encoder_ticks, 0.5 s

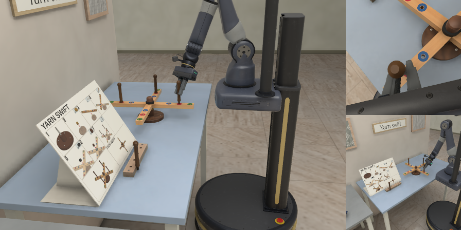R joints -14 27 132 97 25 39, 341 167 141, 25 50 -83, 89 -45 0, 13. Torso joints 578. Base. Camera 19 1650 670, 21 -89 -39, -98 -22 -4
1889,2356,3551,3149,2333,2488,13,578,0,0,2048

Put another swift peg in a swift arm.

1886,2405,3553,3263,2341,2370,9,578,0,0,2048
